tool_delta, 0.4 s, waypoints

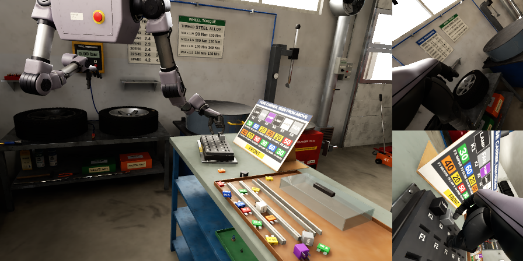R 142 415 1337, 10 81 -58, 98 -17 -8, 21, tips 15 21 124, 23 71 126, 5 43 74, -11 40 66, -27 38 59. L -608 198 1540, 0 88 48, -25 46 -85, 96, tips 15 12 123, 26 -105 124, 5 -106 125, -16 -106 122, -40 -102 103. Base. Camera 508, 2 29 96, 100 -5 0

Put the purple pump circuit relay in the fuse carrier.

R480508472501500499501t500500500i500501500m500500500r500500500l500500500 L500500499 B500500500
